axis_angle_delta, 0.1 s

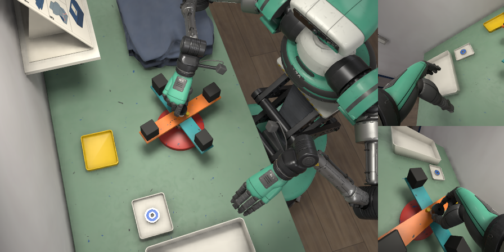R 516 -114 160, 0 0 -100, 84 55 0, 15, tips 23 27 124, 14 69 125, 6 43 66, -10 40 59, -21 40 54. L 511 245 251, 0 0 -100, -100 0 0, 96, tips 15 12 123, 21 -106 124, 4 -106 125, -12 -107 122, -28 -104 102. Camera 879 400 1369, -26 -33 -91, -84 54 5

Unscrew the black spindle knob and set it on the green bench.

right position: -0.1 0.2 0.0; rotation: 0.00 0.00 1.00 22.6; gripper: 0.0; thumb: -0.5 3.7 -1.6; index: 0.7 -3.8 -1.8; middle: 0.0 0.0 -0.2; ring: 0.0 0.1 -0.1; little: 0.0 0.1 -0.1
left position: 0.0 0.1 0.0
